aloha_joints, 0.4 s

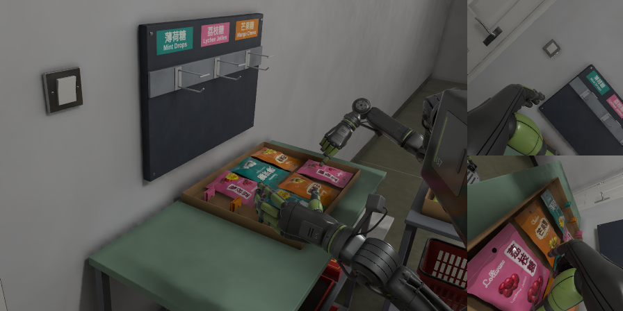R joints -26 40 57 97 87 -92 -102, 269 -550 75, 38 -18 -91, 42 91 -1, 72, tips 15 -12 123, 15 105 124, 6 43 75, -10 40 66, -22 39 60. L joints 2 26 1 126 72 -36 54, 456 128 290, 23 -97 2, -97 -23 -10, 96, tips 15 12 123, 21 -106 124, 4 -106 125, -13 -107 122, -28 -104 102. Torso joints 435. Base. Camera 524 874 699, 6 -91 -41, -99 -10 6
[0.032, 0.456, 0.019, 2.206, 1.250, -0.635, 0.949, 1.00, 0.015, 0.012, 0.123, 0.021, -0.106, 0.124, 0.004, -0.106, 0.125, -0.013, -0.107, 0.122, -0.028, -0.104, 0.102, -0.460, 0.692, 0.994, 1.692, 1.515, -1.605, -1.787, 0.75, 0.015, -0.012, 0.123, 0.015, 0.105, 0.124, 0.006, 0.043, 0.075, -0.010, 0.040, 0.066, -0.022, 0.039, 0.060, 0.435, 0.000, 0.000, 0.000]

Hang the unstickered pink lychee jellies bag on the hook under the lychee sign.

[0.032, 0.456, 0.019, 2.206, 1.250, -0.635, 0.949, 1.00, 0.015, 0.012, 0.123, 0.021, -0.106, 0.124, 0.004, -0.106, 0.125, -0.013, -0.107, 0.122, -0.028, -0.104, 0.102, -0.450, 0.665, 0.960, 1.669, 1.493, -1.570, -1.830, 0.75, 0.015, -0.012, 0.123, 0.015, 0.106, 0.124, 0.006, 0.043, 0.074, -0.010, 0.040, 0.067, -0.021, 0.039, 0.060, 0.435, 0.000, 0.000, 0.000]
